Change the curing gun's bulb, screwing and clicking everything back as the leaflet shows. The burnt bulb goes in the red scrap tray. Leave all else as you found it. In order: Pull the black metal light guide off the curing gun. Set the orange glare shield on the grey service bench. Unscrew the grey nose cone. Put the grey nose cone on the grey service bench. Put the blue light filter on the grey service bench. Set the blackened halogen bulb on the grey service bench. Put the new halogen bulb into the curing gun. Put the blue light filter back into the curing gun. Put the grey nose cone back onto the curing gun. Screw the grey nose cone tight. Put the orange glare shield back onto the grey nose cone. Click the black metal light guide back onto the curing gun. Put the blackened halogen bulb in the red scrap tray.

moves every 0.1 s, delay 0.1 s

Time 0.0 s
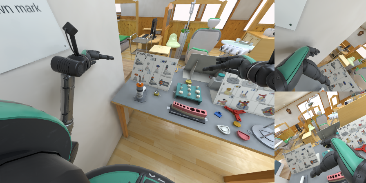C544 R581546344450547573581496558096t515488623i521606624m504606625r487607622l472604602e593589237 L456545366560532573578496438096t515512623i521394624m504394625r487393622l472396602e427600272 E521543

hold
R502500500500499499500 L503500500
R504500499500498497500 L508501499498502500500
R510500498501497494500 L518503498497503499500
R515501498501495491500 L527504497496505499500
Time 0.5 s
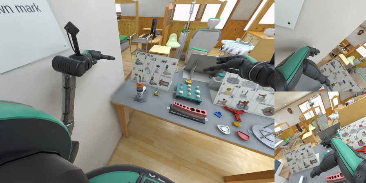C544 R583546343450549572580493560096t515488623i521606624m504606625r487607622l472604602e595588235 L459546366562533571577494436096t515512623i521394624m504394625r487393622l472396602e428600273 E521543

R521502496501493488500 L537505495495506499500
R525503494501492485500 L544506493494507500500e510498513
R527504492501491484500 L547507492495508500500e511498513
R528504490501491484500 L547506491496508500500e513498512
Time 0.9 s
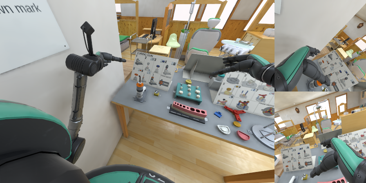C544 R593548341453557567569477568096t515488623i521606624m504606625r487607622l472604602e601585228 L476549363568538563571489430096t515512623i521394624m504394625r487393622l472396602e432599278 E521543

R528504488501491484500 L547506490496508501500e516499511
R528504486501491483500 L547505488497508501500e517498510
R529506484501490483500 L547506487498508502500e517499508
R529507482502490484500 L546507486499507502500e517499507
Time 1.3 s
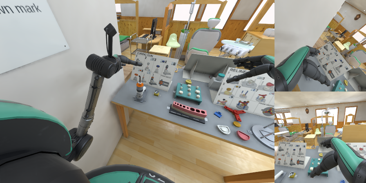C544 R605551335459567562552461576096t515488623i521606624m504606625r487607622l472604602e608580219 L496552358574541554563487424096t515512623i521394624m504394625r487393622l472396602e439599282 E521543

R529506480502491484500 L546506484499507502500e518499506
R528507479501491484500 L545507483499508503500e518498505
R528507477501491484500 L545507482500508504500e518498505
R528508475501490484500 L545507481500508504500e510494511
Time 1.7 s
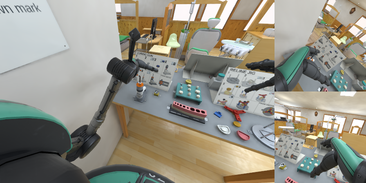C544 R617554326467574559532449580096t515488623i521606624m504606625r487607622l472604602e611576209 L515555352577545546556488418096t515512623i521394624m504394625r487393622l472396602e447598284 E521543

R527508474501490483500 L544508480500508504500e507492515
R526508473501491483500 L542509480501508505500e511493511
R525509472501491483500 L542510478501508506500e511492513
R525509470501490484500 L543509477502509506500e511489515
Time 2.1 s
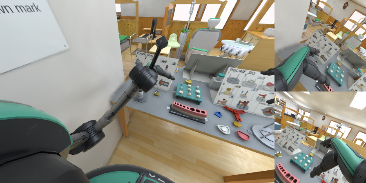C544 R629557315478579557508443582096t515488623i521606624m504606625r487607622l472604602e610576202 L533559343578550538547493412096t515512623i521394624m504394625r487393622l472396602e451595290 E521543

R523509472501491485500 L539510479502509506500e509488517
R520509475500492486500 L534510481502508506500e508488517
R515507480500494489500 L525508485501506505500e508491512
R510503486500496493500 L517505490501504504500
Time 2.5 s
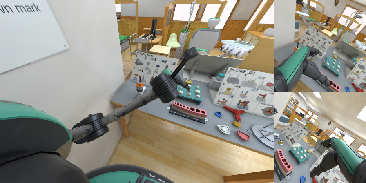C544 R637561305487581557489442581096t515488623i521606624m504606625r487607622l472604602e609577199 L546563335577555532539499408096t515512623i521394624m504394625r487393622l472396602e454591295 E521543

R505502493500498496500 L509503494
R501501497
L500500500500501500500
hold
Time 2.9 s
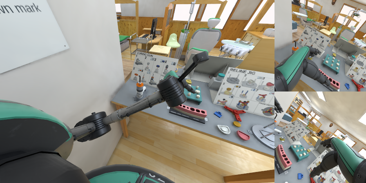C544 R639562302489582557484442580096t515488623i521606624m504606625r487607622l472604602e608577198 L550564333576557530536500407096t515512623i521394624m504394625r487393622l472396602e456590296 E521543

hold
hold
E497500
E479499
E448497
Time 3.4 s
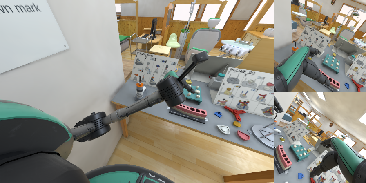C544 R639562303489582557484442580096t515488623i521606624m504606625r487607622l472604602e609577198 L550564333576557530536500407096t515512623i521394624m504394625r487393622l472396602e456590296 E521543

E414494
E387492
E378492
E388493
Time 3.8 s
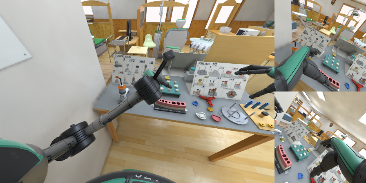C542 R606562345470582549458442570096t515488623i521606624m504606625r487607622l472604602e613578237 L511565344562557554566500425096t515512623i521394624m504394625r487393622l472396602e436591277 E501541

E416495
hold
hold
hold
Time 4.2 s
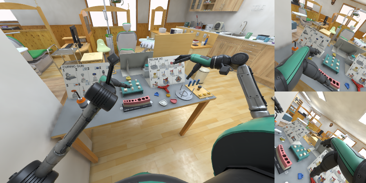C541 R560563374455582536437442552096t515488623i521606624m504606625r487607622l472604602e603578275 L471565341540557572587500451096t515512623i521394624m504394625r487393622l472396602e423591252 E481540

hold
hold
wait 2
B501500502
B502498509
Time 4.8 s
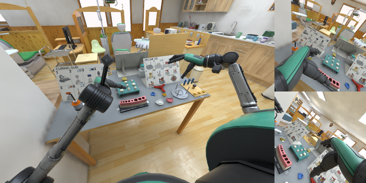C541 R558563375455582536436442551096t515488623i521606624m504606625r487607622l472604602e603578276 L470565341539557572588500453096t515512623i521394624m504394625r487393622l472396602e423591251 E480540

B505496521
B508495533
B511493544
B513491554
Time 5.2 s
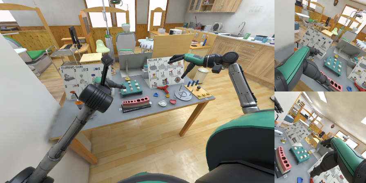C541 R558562375455582536436442551096t515488623i521606624m504606625r487607622l472604602e602578279 L470565341539557572588500453096t515512623i521394624m504394625r487393622l472396602e423591251 E480540

B516490563
B518490570
B519489576
B520488580
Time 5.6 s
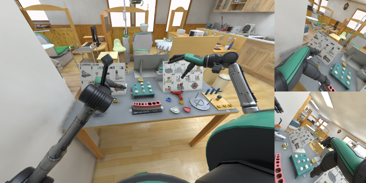C541 R558563375455582536436442551096t515488623i521606624m504606625r487607622l472604602e601578280 L470565341539557572588500453096t515512623i521394624m504394625r487393622l472396602e422591250 E480540

B521487583
B521487583
B520488581
B519488577
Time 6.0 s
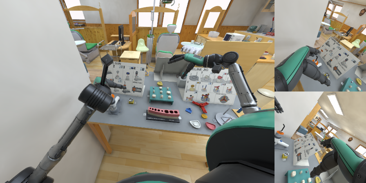C541 R558563375455582536436442551096t515488623i521606624m504606625r487607622l472604602e601578280 L470565341539557572588500453096t515512623i521394624m504394625r487393622l472396602e422591250 E480540

B518489572
B516490565
B514491556
B511492546
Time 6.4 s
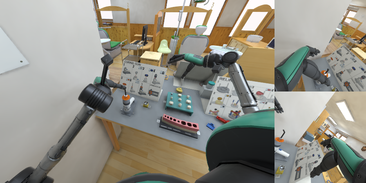C541 R558563375455582536436443551096t515488623i521606624m504606625r487607622l472604602e602578278 L470565341539557572588500453096t515512623i521394624m504394625r487393622l472396602e423591250 E480540

B509494535
B506497524
B503498512
hold
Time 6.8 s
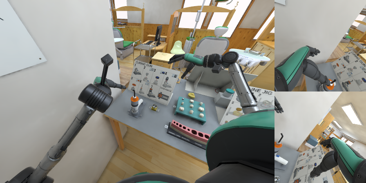C541 R558563375455582536436443551096t515488623i521606624m504606625r487607622l472604602e602578276 L470565341539557572588500453096t515512623i521394624m504394625r487393622l472396602e423591251 E480540

hold
hold
hold
hold
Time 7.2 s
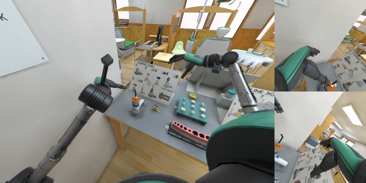C541 R558563375455582536436442551096t515488623i521606624m504606625r487607622l472604602e603578276 L470565341539557572588500453096t515512623i521394624m504394625r487393622l472396602e423591252 E480540

hold
hold
hold
hold
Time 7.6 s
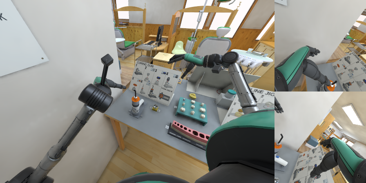C541 R558563375455582536436442551096t515488623i521606624m504606625r487607622l472604602e603578276 L470565341539557572588500453096t515512623i521394624m504394625r487393622l472396602e423591251 E480540

Li499500500m500513500r500505501
Li496500500m500539491r500528499l501515506
Li495500500m501557468r501560478l505546502
Li495500500m502548453r502560452l507564478
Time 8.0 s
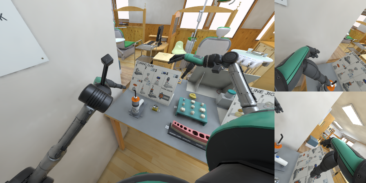C541 R558563375455582536436442551096t515488623i521606624m504606625r487607622l472604602e603578276 L470565341539557572588500453084t515512623i518394624m504432616r486423620l473413609e423591251 E480540

Lm502525459r504537447l506549454
Ll503521458
Lm501501492l500501478
Lm500500498r500499497l500499493
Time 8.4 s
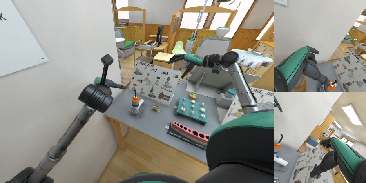C541 R558563375455582536436442551096t515488623i521606624m504606625r487607622l472604602e603578276 L470565341539557572588500453072t515512623i515395624m506457575r490460567l478462563e423591251 E480540

Ll500499497
Ll501500497
Lr500500499
Rm500498500
Ri498500500m500481499r500489501l500498501
Ri496500500m500456485r500458494l502476507
Ri495500500m502444462r502436467l506446496
